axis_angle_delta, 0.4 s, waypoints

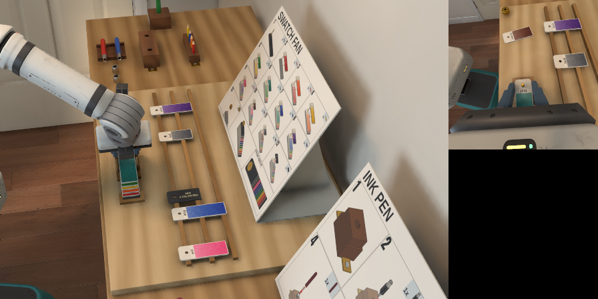R 536 50 45, -15 56 -82, 96 27 1, 36. Camera 861 -1154 1003, -7 79 -61, 100 9 0

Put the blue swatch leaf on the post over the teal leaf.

position: 0.0 -0.1 0.4; rotation: -0.27 0.01 -0.96 0.2; gripper: 5.0
